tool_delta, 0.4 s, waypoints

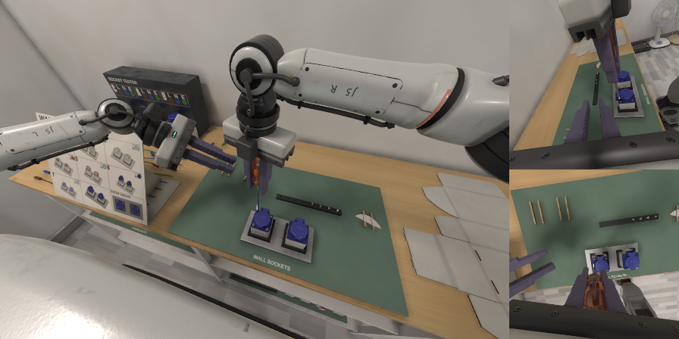R 7 332 252, 1 100 -1, 83 -1 -56, 25. L -67 330 322, 83 55 0, -12 19 -97, 20. Base. Camera 546, 0 74 68, 100 0 0

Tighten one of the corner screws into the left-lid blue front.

R499501499501500553475 L500499500 B500500500
